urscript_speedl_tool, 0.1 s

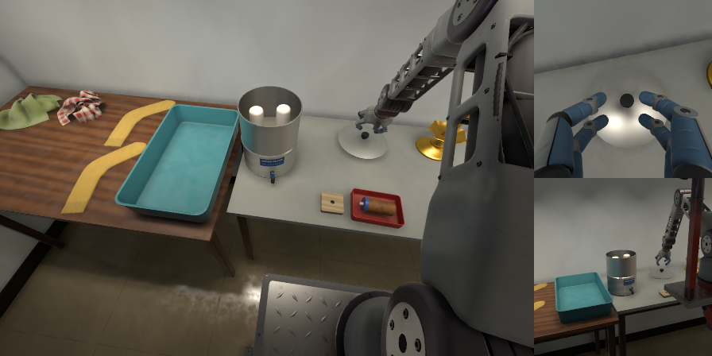R 417 610 687, 15 85 50, 95 2 -32, 45, tips 18 -30 147, 18 30 146, -18 31 147, -18 -30 146. Base. Camera 729, 0 82 57, 100 0 0

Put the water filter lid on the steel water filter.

speedl(in_tool([-0.002, 0.022, 0.015, -0.03, 0.03, -0.06]), a=5)
rq_move(165)
set_thumb([0.000, 0.000, 0.000])
set_index([0.000, 0.000, 0.000])
set_middle([0.000, 0.000, 0.000])
set_ring([0.000, 0.000, 0.000])
set_base([0.000, 0.000, 0.00])
